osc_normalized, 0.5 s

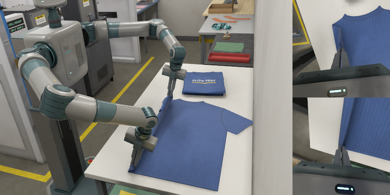R 558 -316 876, -31 1 -95, 95 0 -31, 4. L 584 209 943, -20 0 -98, 98 0 -20, 5. Base. Camera 954 -1110 1687, -32 81 -49, 94 33 -7

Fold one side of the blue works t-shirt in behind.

[0.062, 0.001, -0.016, -0.005, 0.062, -0.001, 0.99, 0.165, 0.005, -0.052, 0.007, 0.046, 0.001, 0.90, 0.000, 0.000, 0.000]
